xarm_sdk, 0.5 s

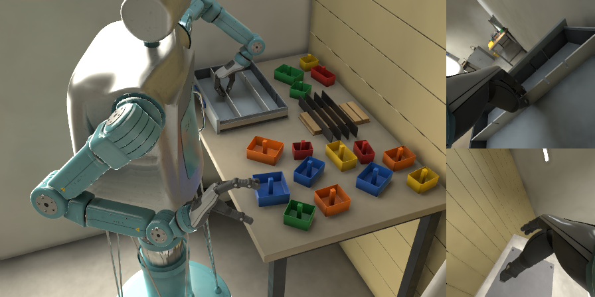R 307 -269 292, 99 0 -10, 10 0 99, 96, tips 15 -12 123, 21 106 124, 4 106 125. L 153 576 42, -6 -3 -100, 91 40 -6, 1, tips 15 -37 124, 21 -53 126, 5 -53 126. Base. Camera 356 -1092 1107, -10 77 -62, 99 10 -3
right.set_servo_cartesian([307.1, -269.2, 291.9, 96.0, 0.1, 90.2])
right.set_gripper_position(850)
right.move_thumb(15.0, -12.0, 123.1)
right.move_index(21.2, 105.7, 124.2)
right.move_middle(4.0, 106.4, 125.3)
left.set_servo_cartesian([152.7, 576.5, 42.4, -176.4, 0.2, 113.8])
left.set_gripper_position(10)
left.move_thumb(14.9, -37.0, 124.2)
left.move_index(21.3, -53.1, 125.6)
left.move_middle(4.6, -53.3, 125.6)
base.move(0.0, 0.0, 0.0)

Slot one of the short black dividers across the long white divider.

right.set_servo_cartesian([307.0, -269.4, 292.0, 96.0, 0.1, 90.2])
right.move_index(21.2, 105.6, 124.3)
right.move_middle(4.0, 106.3, 125.3)
left.set_servo_cartesian([152.7, 576.5, 43.9, -176.4, 0.2, 113.8])
left.set_gripper_position(125)
left.move_thumb(14.8, -31.3, 124.2)
left.move_index(21.4, -60.8, 125.6)
left.move_middle(4.6, -61.2, 125.5)
base.move(0.0, 0.2, 0.0)
